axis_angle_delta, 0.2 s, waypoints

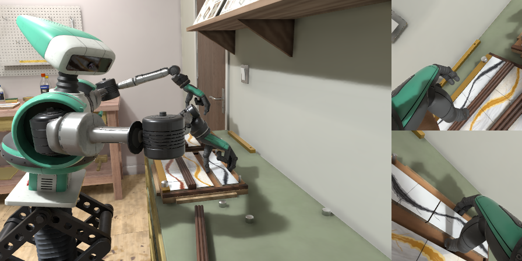R 540 -51 57, 0 -8 -100, 100 -1 0, 62, tips 16 8 124, 24 85 125, 6 85 125, -10 42 58, -22 41 52. L 564 400 171, -1 1 -100, -95 32 1, 64, tips 15 -8 124, 24 -87 125, 6 -87 125, -10 -40 66, -21 -39 60. Base. Camera 247 -1042 463, 20 95 -25, 98 -21 -2

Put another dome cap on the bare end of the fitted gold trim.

right position: -0.1 -0.2 2.0; rotation: -0.01 0.02 1.00 1.0; gripper: 6.0; thumb: -0.1 0.2 0.0; index: -0.1 -0.2 0.0; middle: 0.0 -0.2 0.0; ring: 0.0 -0.1 0.8; little: 0.1 -0.2 0.7
left position: 0.0 0.0 0.0; gripper: 6.5; thumb: 0.0 0.0 0.0; index: 0.0 0.1 0.0; middle: 0.0 0.0 0.0; ring: 0.0 0.0 0.0; little: 0.0 0.0 0.0
base: 0.0 0.0 0.0
